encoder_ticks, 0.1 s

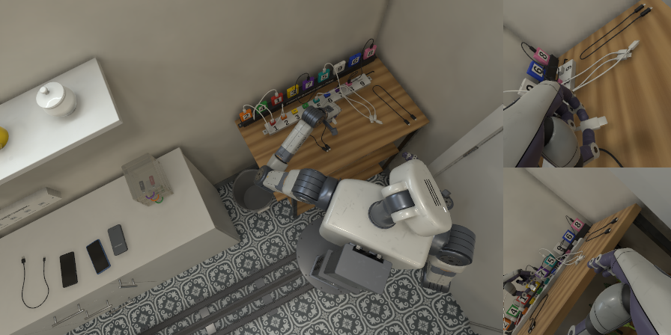R joints -14 16 -6 95 116 -49 -16, 417 -86 841, -3 100 2, 100 3 1, 96, tips 15 -12 123, 21 106 124, 4 106 125, -13 107 122, -28 104 102. L joints 3 35 -1 120 41 -73 -3, 495 275 889, 10 -3 -99, -92 38 -10, 3, tips 18 -33 106, 18 -60 108, 7 -44 64, -9 -41 57, -21 -40 52. Torso joints 723. Base. Camera -201 157 2256, 23 25 -94, 42 -90 -13
1889,2229,1983,3127,3364,1486,1871,96,15,-12,123,21,106,124,4,106,125,-13,107,122,-28,104,102,2078,2441,2039,3414,2513,1212,2010,3,18,-33,106,18,-60,108,7,-44,64,-9,-41,57,-21,-40,52,723,0,0,2048

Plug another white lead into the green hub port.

1889,2229,1983,3126,3364,1486,1871,96,15,-12,123,21,106,124,4,106,125,-13,107,122,-28,104,102,2040,2491,2035,3456,2412,1277,1938,0,18,-34,105,19,-56,106,7,-45,64,-10,-42,57,-21,-40,52,723,0,0,2048
